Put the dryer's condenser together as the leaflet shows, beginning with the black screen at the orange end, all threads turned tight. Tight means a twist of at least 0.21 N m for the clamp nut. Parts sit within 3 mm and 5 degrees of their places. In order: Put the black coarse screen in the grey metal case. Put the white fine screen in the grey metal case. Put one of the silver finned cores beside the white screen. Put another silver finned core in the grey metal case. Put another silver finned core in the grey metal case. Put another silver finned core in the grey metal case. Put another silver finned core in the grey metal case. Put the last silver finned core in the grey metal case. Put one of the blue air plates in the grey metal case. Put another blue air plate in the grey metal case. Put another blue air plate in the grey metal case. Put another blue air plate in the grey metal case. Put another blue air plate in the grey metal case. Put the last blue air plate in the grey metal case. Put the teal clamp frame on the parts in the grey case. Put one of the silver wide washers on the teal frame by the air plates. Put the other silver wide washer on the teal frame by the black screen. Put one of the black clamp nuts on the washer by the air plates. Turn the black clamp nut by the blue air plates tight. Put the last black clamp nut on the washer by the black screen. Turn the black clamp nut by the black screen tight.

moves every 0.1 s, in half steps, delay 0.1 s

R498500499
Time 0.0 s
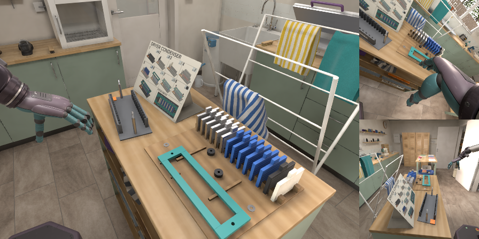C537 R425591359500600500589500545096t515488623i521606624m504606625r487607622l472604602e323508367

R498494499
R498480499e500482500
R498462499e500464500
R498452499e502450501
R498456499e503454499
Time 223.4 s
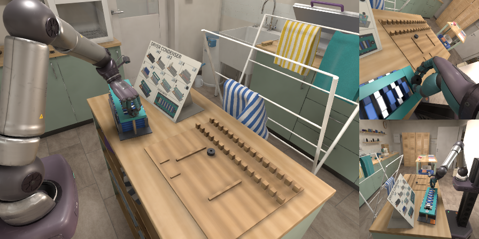C537 R450626436500600501577501436024t515526624i524564626m506565625r490543556l478542550e420529375

R499498497499640502500e528554564
R499498497499606502500
hold
hold
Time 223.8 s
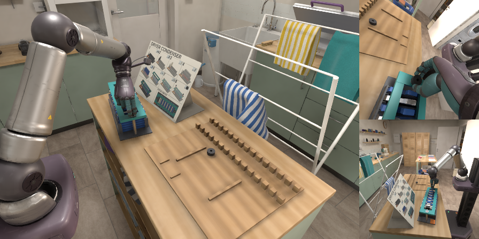C537 R450626436501600500514500401023t514526624i524564626m506565625r490543556l478542550e424537385

hold
hold
hold
R499498497502498501500t504521494i498490497m500491497
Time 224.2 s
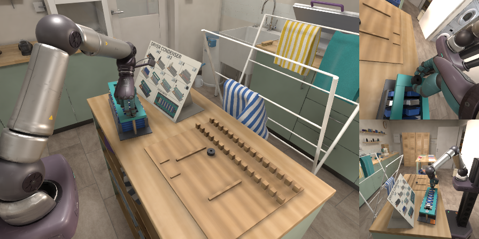C537 R450626436500600500502500400023t514526624i524564626m506565625r490543556l478542550e425538387

R499498497502492501500t501508498i499496499m500497499
R499498497502482501500t500499500i500501500m500501500
R499498497500468500500t500497500i500503500m500503500
R499498497500436500500t500496500i500505500m500505500
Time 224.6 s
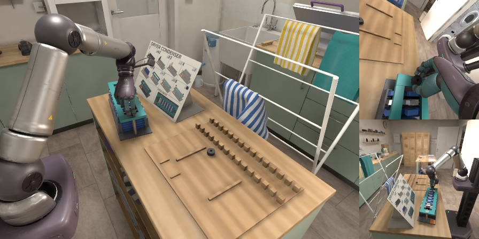C537 R450626436500600500508500400027t514524625i524565626m506567626r490543556l478542550e425538386

R499498497500402500500t501493500i500510500m500508500r500500503l500499501
R497498496500376500500t501495500i500507500m500506500r500498506l501498505
R499496497500362500500t501499500m500503500r500499504l500498504
R499498497500356500500r500498505l501499506
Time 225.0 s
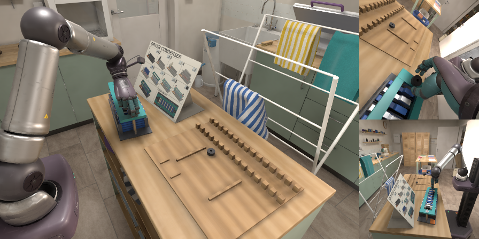C537 R450626436500600500555500416041t515518624i524574626m506574626r490542560l478540554e421533382

R499498497500356500500
R499498497501354498500t500501500r500498503l501500504
R497498496501354498500r500500502l500500502
R497498496501354498500r500500502
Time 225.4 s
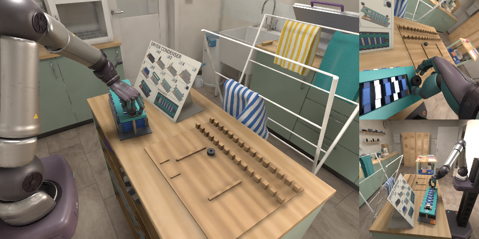C537 R451626436499600500598501479040t515519624i524574626m506574626r490540564l479539559e417525368

R496498495501358498500
R496498495501370498500
R497498496501384498500
R497498496502396501500
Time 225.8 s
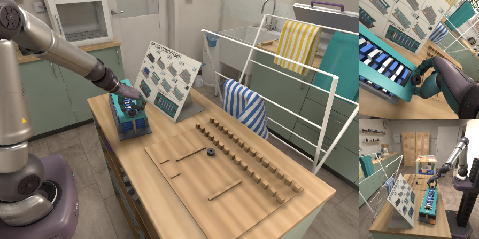C537 R450626436500600499586501551040t515519624i524574626m506574626r490540566l478539559e415519353

R499496497502408501500
R503496499504418500500
R504496500504426500500
R504496500504428500500
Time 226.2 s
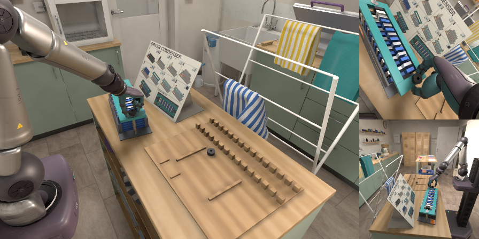C537 R450626436500600498551501586040t515519624i524574626m506574626r490540566l478539559e417518346

R504496500502422501500e617530451
R502494501502414501500
R500494500503406502500
R500492500503392502500
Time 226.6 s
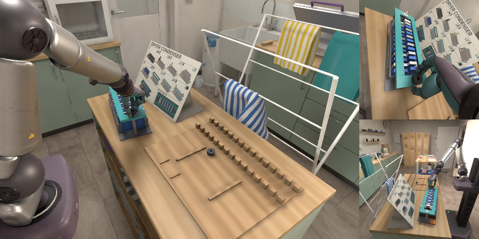C537 R450626436500600498511502599040t515519624i524574626m506574626r490540566l478539559e433522340

R501492498503378502500
R504492497503366502500
R504496497503358502500
R501498498502356501500
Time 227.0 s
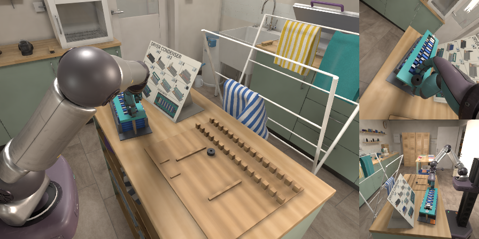C537 R450625436501600499449501586040t515520624i524574626m506574626r490540566l478539559e463539332

R499502497502354501500
R497502496499354502500e555614618
R497504496497354501500
R497504496497354501500
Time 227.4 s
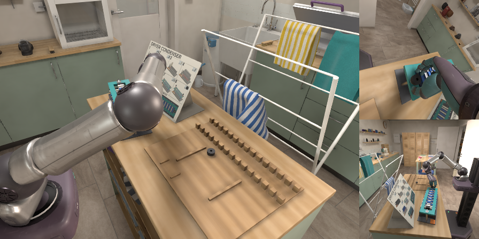C537 R450625436500600501403500525040t515520624i524574626m506574626r490540566l478539559e479561342

R497504498498360499500
R497502498496394500500
R497500498497436498500
hold
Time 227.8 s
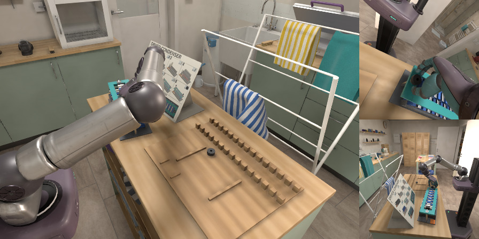C537 R450625437499600501409500458040t515520624i524574626m506574626r490540566l478539559e479570362

hold
R499498497498496499500
hold
hold
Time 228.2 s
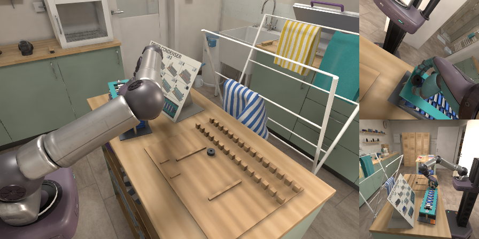C537 R450625436500600500413500451040t515520624i524574626m506574626r490540566l478539559e477571365

R499500497t500505500i500493500m500494500
hold
Rt500505500i500493500m500494500
Rt500504500i500493500m500494500
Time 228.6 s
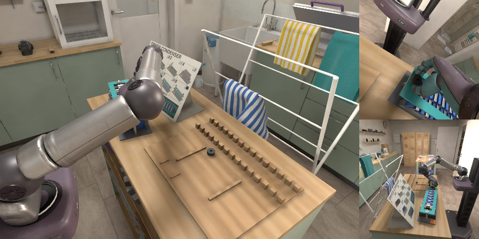C537 R450626436500600500413500451030t515524624i524568626m506569626r490540566l478539559e477571366

Rt500504500i500497500m500497500
R499500497t500501500i499497499m500498499
Rt501511497i499493497m500494497r500500499l501500499
R499500497500506500500t502520494i498488496m500490496r500500497l501500497
R499500497500544500500t502526491i498485495m499487495e513498464
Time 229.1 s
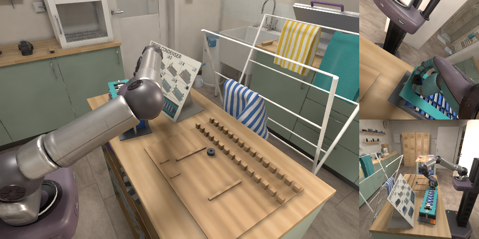C537 R450626436500600500413500451025t515526625i524566626m506567626r490540566l479539559e477571366

R499498497501588498500t502524492r500500497l501500497
R499498497501624498500t502524492r500500497
R499498497502642501500t503524492i497485496l500500498
R501498498502650501500r500500497l500500498e491428364
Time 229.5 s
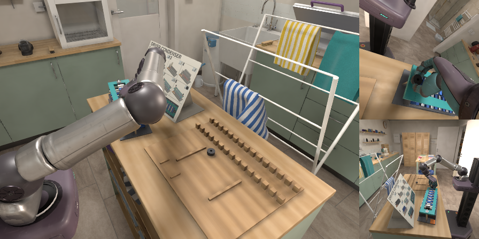C537 R450626436501600500401501484023t514527624i525565625m506566625r490540562l479539556e479568357

R501498498502652501500
R501498498502652501500r500501497l500501498
R501498498502652501500
R501498498504648500500
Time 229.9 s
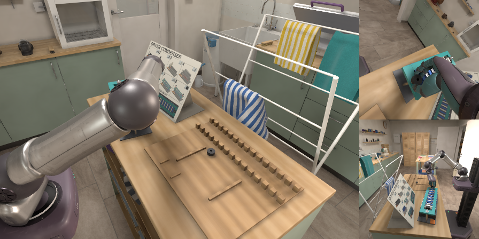C537 R450626436501600499420502560023t515527624i524565626m506565625r490540559l479540553e476555337

R502500497503642499500r500501499l500501498
R502500497503622499500
R502500497503598499500
R502498497503580499500t504525491r500501499
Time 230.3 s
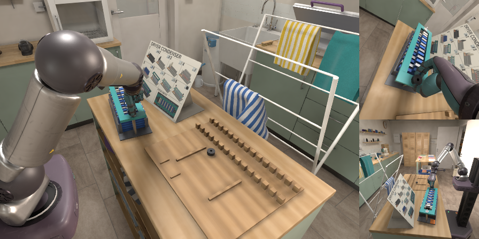C537 R450626436500600498484501599023t514527624i524564626m505565625r490541557l478541551e452531334

R503500495501570498500
R502500497501566498500
R502498497501562498500
R502498497501560498500
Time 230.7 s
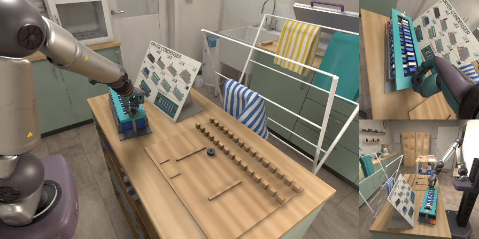C537 R450626437499600499525501597023t515527624i524564626m505565625r490542556l478541551e429520341

R503498495501558498500
R502498497498558499500e441496527
R502498497498560499500
R502498497498572499500
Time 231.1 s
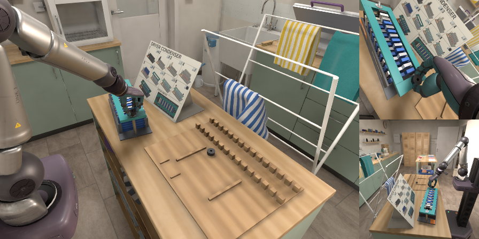C537 R450626436499600500554500584023t515527624i524564626m505565625r490542556l478541551e415518347

R502498497501590498500
R502498497501608498500
R502498497501626498500
R502498497499638497500
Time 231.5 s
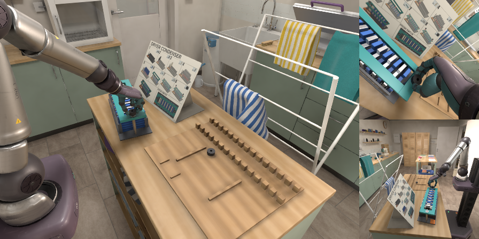C537 R450626436499600500585501553023t516527624i524565626m505565625r490542556l478541551e411519352

R500498496499646497500
R500498496499650497500t502526492i497486495m500491497r499501500
R498498495498652499500
R497498496498652499500
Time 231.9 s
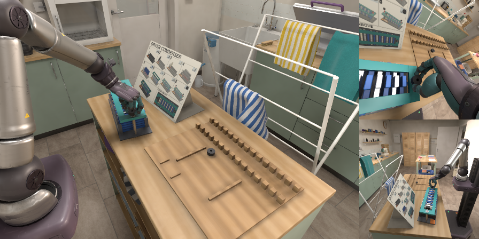C537 R450626436500600501598500480023t515526624i524563626m505564625r490542556l478541551e410523367

R497498496499652502500e528564601
R497498496499650502500
R497500496499650502500
R497498498499638502500
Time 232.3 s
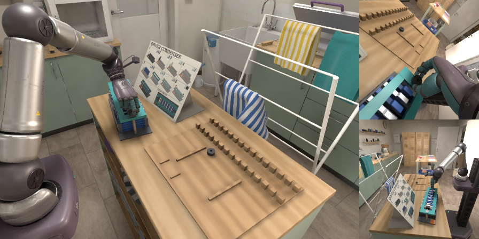C537 R450626436501600501553500415023t514526624i524563626m505564625r490543556l478541551e413532383

R497498498499598502500
hold
hold
hold
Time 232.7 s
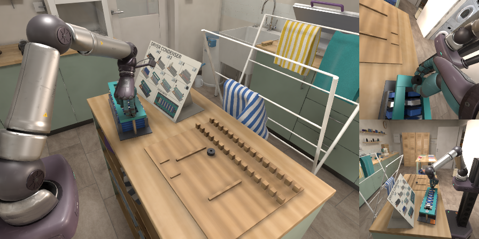C537 R450626436501600499496499400023t514526624i524563626m505564625r490543556l478541551e418539390

hold
hold
R499498497502496501500t503518495i499491497m500494497
R499498497502492501500t500504499i500498499m500498499
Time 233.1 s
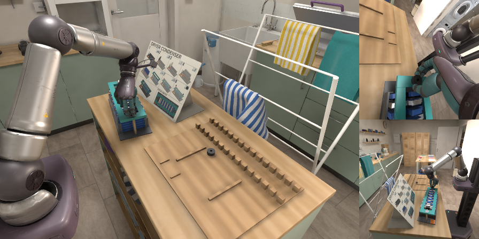C537 R450626436500600499493500400023t514526624i524564626m505565626r490543556l478541551e418539390

R499498497502484501500t500498500i500501500m500501500
R499498497500470500500t500496500i499503500m500503500
R499498497500434500500t500494500i499507500m500506500r500500501l500500501
R499498497500398500500t500493500i499510500m500509500r500498503l500499503
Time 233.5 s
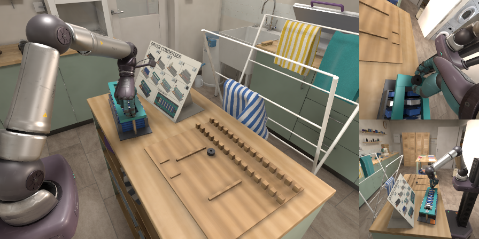C537 R450626436500600500503500400029t514523624i524567626m505567626r490543556l478541551e418538389

R499498497500370500500t501497500i500507500m501506500r500499503l501497504e470452444
R497498496500358500500t501500500i500502500r500498506l501498505
R499496497501352498500m501500500l501500503
R499496497501350498500r500500503l501500502
